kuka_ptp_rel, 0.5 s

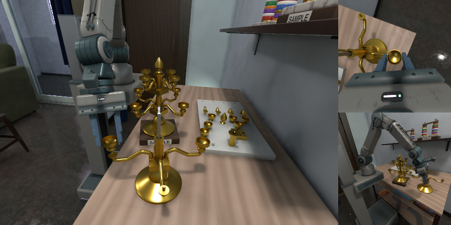R joints 66 34 -9 105 26 22 -29, 250 -554 177, 19 -33 -93, -91 -41 -4, 41. Torso joints 576. Base. Camera 439 -885 439, -9 89 -45, 99 12 3

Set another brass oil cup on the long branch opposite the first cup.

PTP_REL {A1 0.68, A2 1.05, A3 0.93, A4 0.29, A5 0.52, A6 -1.43, A7 -0.70}
GRIP(1.2)
